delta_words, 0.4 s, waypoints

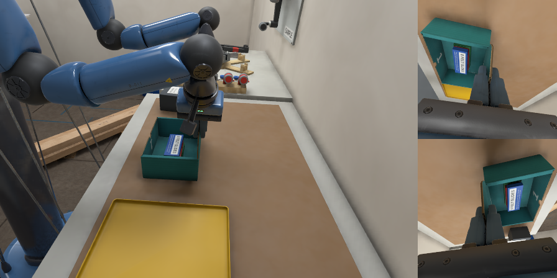R -6 323 553, 0 91 42, -100 -2 4, 7. L 0 324 829, -2 91 -42, 100 2 -1, 7. Base. Camera 512, 3 53 85, 100 -5 0

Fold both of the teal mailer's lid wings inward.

R left 11 away 3 cw 21 close 7 L left 12 near 4 tipaway 1 ccw 21 close 6 B500500500
